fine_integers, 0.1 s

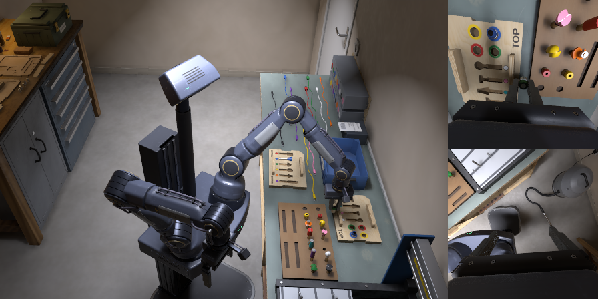R 312 -318 358, 0 0 -100, 0 -100 0, 110. L 480 338 83, -1 0 -100, -88 -48 1, 20. Base. Camera 686 -892 1426, -39 64 -66, 85 52 0
31232,-31802,35755,-31410,7,24,11000,48012,33832,8323,26973,-15967,-47,1967,0,0,0

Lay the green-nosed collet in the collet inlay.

31227,-31811,35750,-31408,5,14,11000,53226,33245,9321,26994,-15986,-11,1489,-5,4,-1
